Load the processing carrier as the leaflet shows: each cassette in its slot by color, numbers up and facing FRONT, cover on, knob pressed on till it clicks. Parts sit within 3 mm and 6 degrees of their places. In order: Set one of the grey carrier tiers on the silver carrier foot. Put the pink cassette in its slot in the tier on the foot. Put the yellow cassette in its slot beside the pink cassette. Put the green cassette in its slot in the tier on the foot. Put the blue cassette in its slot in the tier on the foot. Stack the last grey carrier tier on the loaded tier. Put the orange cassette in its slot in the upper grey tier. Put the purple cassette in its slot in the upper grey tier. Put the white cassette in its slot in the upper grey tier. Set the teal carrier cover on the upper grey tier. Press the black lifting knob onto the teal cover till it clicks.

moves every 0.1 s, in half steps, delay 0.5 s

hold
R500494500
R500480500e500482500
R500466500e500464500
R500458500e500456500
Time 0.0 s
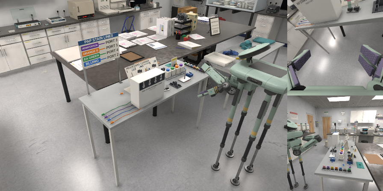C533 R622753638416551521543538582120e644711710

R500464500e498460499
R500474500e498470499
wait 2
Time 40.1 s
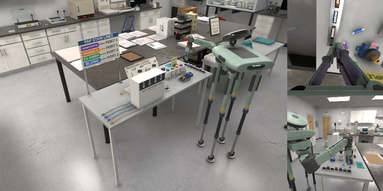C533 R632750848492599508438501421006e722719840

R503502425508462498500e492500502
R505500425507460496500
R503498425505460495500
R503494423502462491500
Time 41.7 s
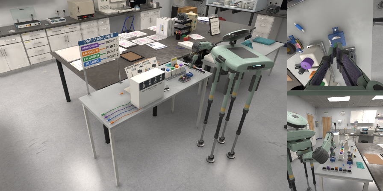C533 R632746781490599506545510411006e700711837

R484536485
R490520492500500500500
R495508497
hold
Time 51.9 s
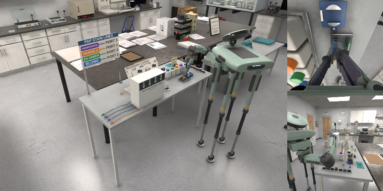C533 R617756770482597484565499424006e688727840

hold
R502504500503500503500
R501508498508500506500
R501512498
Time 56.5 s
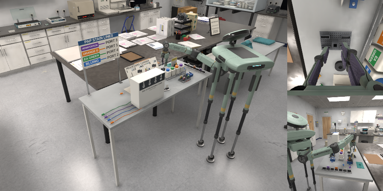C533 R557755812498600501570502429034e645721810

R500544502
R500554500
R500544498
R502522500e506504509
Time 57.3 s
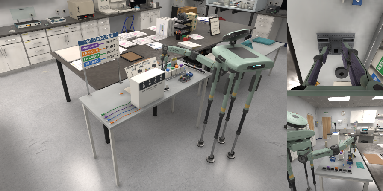C533 R557765812500600500570500428037e644726812

hold
R500500500500500500463
hold
hold
hold
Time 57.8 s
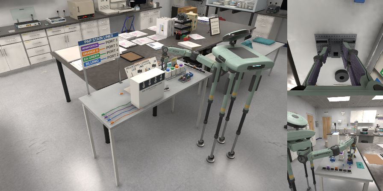C533 R557767812500600500570500428037e645727813

hold
hold
hold
hold
R500482500
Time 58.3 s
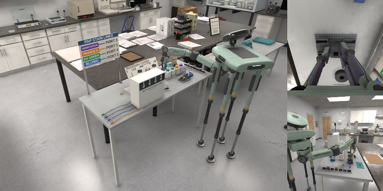C533 R557767812500600500570500428023e645727813

R500450500
R500420500500504502500
R502404500503510503500
R504406493503518505500
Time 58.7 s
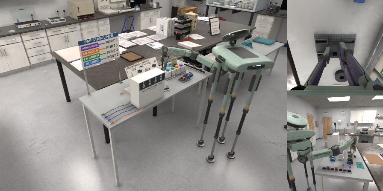C533 R557767812500600500570500428022e645727813

R507408486504528509500e513448487
R513414476503534514500
R518418469501536514500
R521424464501538512500
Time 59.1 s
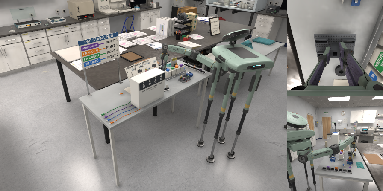C533 R557758812499600500569500428022e644722810

R524432462498538511500
R527442455496536511500e530464505
R528450454496536509500
R530456452496538507500
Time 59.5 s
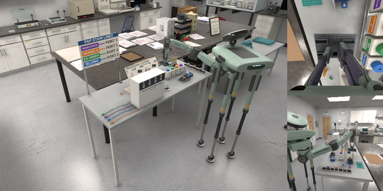C533 R559736809491600504551508414022e648710808

R533464449494538508500
R537472448491538506500
R542480449491538504500
R543488447490538502500e527480508
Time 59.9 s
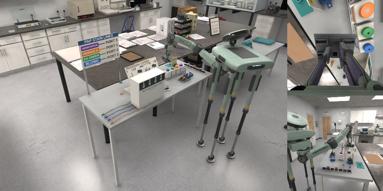C533 R564724801485599506528510405022e653705809

R547494446490538500500e527486512
R553500447489538498500e514504515
R559506445489538496500e512512518
R566510446488538494500e518504514
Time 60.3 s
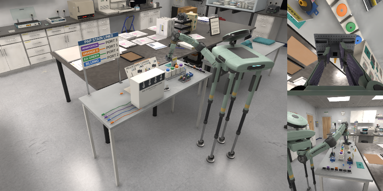C533 R571716790480598507499507400022e658700811

R569514445488536493500e524494513
R576518446490536490500
R579520449491536486500
R576526456492536483500e515500511
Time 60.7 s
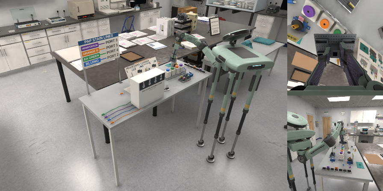C533 R581714779481598506472500404022e663697813

R569534461494536483500e501516512
R551542474494528485500e497522513
R525546486495518489500
R507536496
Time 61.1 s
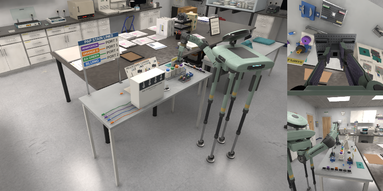C533 R596718767486599503446495416022e668697817

R500522498499504496500
R500508500
R500502500500500500500
hold
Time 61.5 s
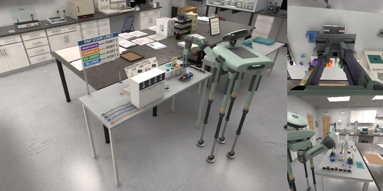C533 R611725759497600501427499432022e670699819

hold
R500508498500498500500
R501518498498494500500
R501524498
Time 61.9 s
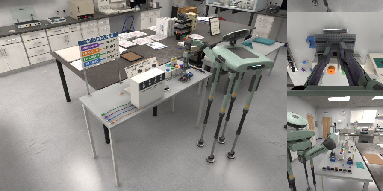C533 R612730759500600500424501435022e669701820

R502528500
R500534500
R500544500
R500556500
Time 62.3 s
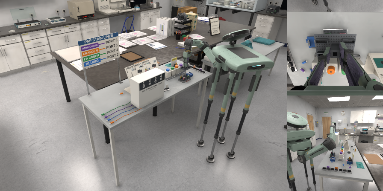C533 R612731759500600500424500435022e669701821

R500562500
R500552502
R500534502
R500518500
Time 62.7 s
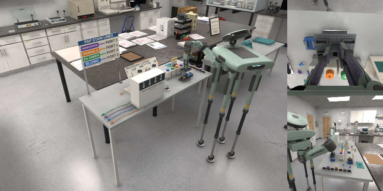C533 R612737758500600500426499433022e669704823

hold
hold
R500502502500500500514
hold
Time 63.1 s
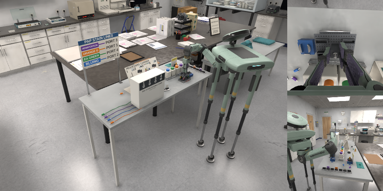C533 R612749758500600500426500433022e669710826

R500502500
hold
hold
hold
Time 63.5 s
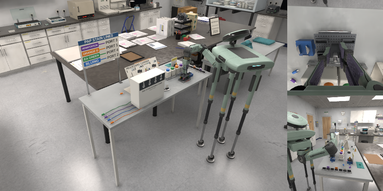C533 R612751758500600500426499433022e669711826

R510492490
R526482469e502478491
R537468457e502466483
R542450451
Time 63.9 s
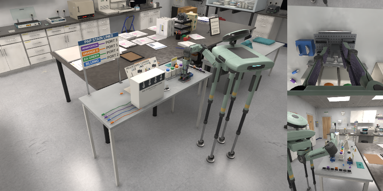C533 R612752758500600500426499433036e669711826

R541448472501502504500
R539458509501504512500
R533480552502504516500
R524500585504504516500
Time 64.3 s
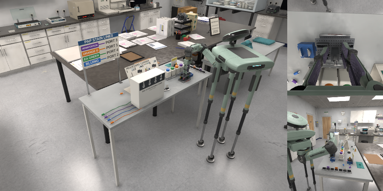C533 R616749754499600500426499433036e669709825

R517518601507506515500
R516524603511508512500
R519526602513510511500
R521528600514510509500
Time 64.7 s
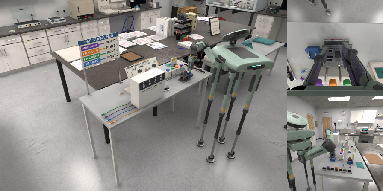C533 R624739752493600501425495434036e673703824

R527530600516508509500e599516518
R533528599518508506500e610500507
R543524597517508502500e607504502
R548520592515504501500e609504493
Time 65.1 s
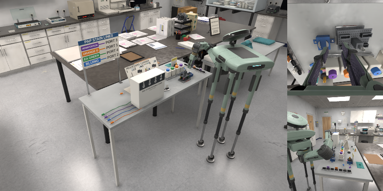C533 R628743773483598507423491437036e690711835

R551518589510500498500e604514490
R556516590507498496500e605518484
R557518587503496493500e602520479
R559520587498492492500e593528476
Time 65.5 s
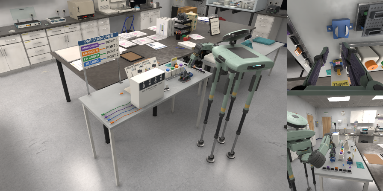C533 R634749795478596519419493442036e711715840

R549522569494490491500e572516475
R534526550494490491500e551506480
R518520527494492493500e522506491
R509512512
